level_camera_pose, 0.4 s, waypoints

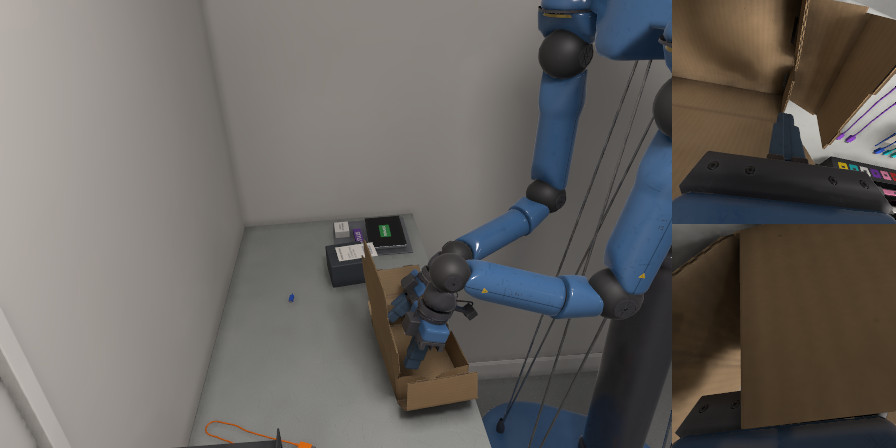R 75 844 1020, -74 66 -12, 16 -1 -99, 7. L 98 773 779, -32 94 -4, 14 1 -99, 0. Base. Camera 885, -4 49 87, 100 8 0
R519711505426566488516499401007 L524693445468594496514501401000 B500500500

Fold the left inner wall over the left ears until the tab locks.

R518715506425565488516500401000 L530685428443582501509508401017
